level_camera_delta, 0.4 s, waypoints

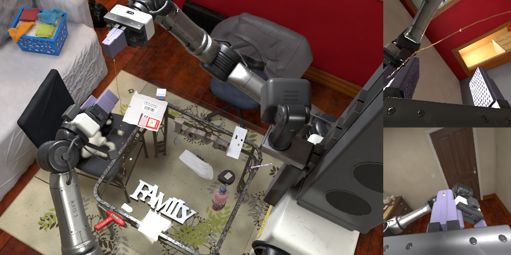R -141 576 531, -47 0 -88, -88 12 47, 0. L -180 734 501, 45 0 89, -58 75 30, 80. Base. Camera 2482, 5 86 51, 100 -6 0

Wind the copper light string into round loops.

R510462478506499510500 L520430470518500535500 B500500500
